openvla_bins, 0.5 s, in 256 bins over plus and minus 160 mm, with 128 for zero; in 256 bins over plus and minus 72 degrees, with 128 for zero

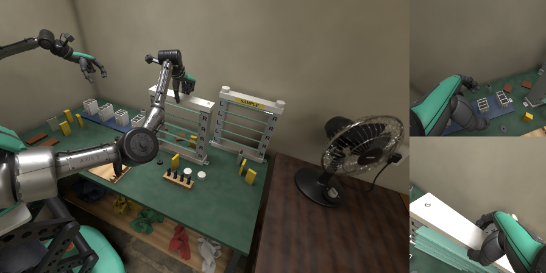R -102 -172 848, -7 79 62, 40 -54 74, 46, tips 15 16 124, 25 76 125, 7 77 126, -10 43 56, -22 42 51. L -516 -284 928, 33 82 46, -33 56 -76, 65, tips 15 -6 124, 24 -86 125, 6 -87 125, -10 -41 66, -22 -39 59. Base. Camera 721, 10 -78 -62

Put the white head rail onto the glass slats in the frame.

127 132 131 128 128 128 82 128 124 130 129 130 129 128 130 129 128 128 128 128 128 128 128 128 128 128 128 128 170 128 126 128 128 130 128 128 130 128 128 128 128 128 128 128 128 128 128
